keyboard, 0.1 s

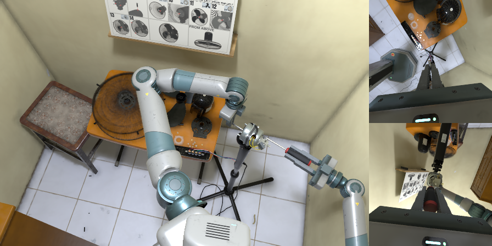R 383 1265 478, -81 0 59, -59 4 -81, 29. L 153 1271 619, 0 100 0, 59 0 81, 7. Base. Camera 2259, -3 90 44, 100 3 0

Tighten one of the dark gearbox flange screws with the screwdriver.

R> k9 j7 x10 L> x7
